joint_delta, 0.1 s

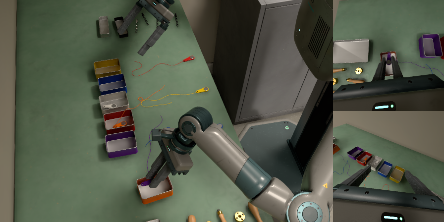R joints 79 57 -83 123 -134 55 52, 686 -202 997, 71 33 -62, 42 -91 0, 128. L joints 55 44 -52 110 -136 94 59, 692 300 894, 48 8 -87, 18 -98 0, 20. Torso joints 680. Camera 731 819 1896, -10 -60 -79, -98 18 -1

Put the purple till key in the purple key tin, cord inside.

L555494519527539564504480
